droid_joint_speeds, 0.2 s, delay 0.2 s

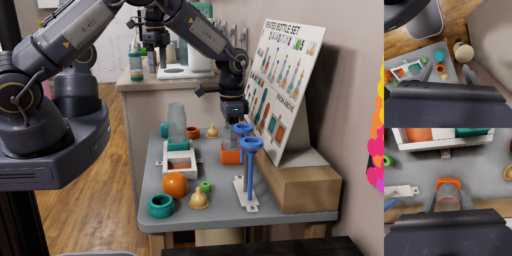R joints -25 61 -10 75 -13 52 25, 547 -24 67, 0 0 -100, -6 100 0, 56. L joints 40 0 45 122 -23 61 -4, 326 243 232, 0 0 -100, 34 94 0, 75. Torso joints 537. Base. Camera 440 -873 432, 0 93 -36, 100 -1 -3

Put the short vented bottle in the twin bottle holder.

[-0.05, -0.21, 0.00, 0.15, -0.01, 0.07, -0.03, 0.58, 0.00, -0.01, 0.00, 0.01, 0.01, 0.00, 0.00, 0.32, 0.000, 0.000, 0.000, 0.00]
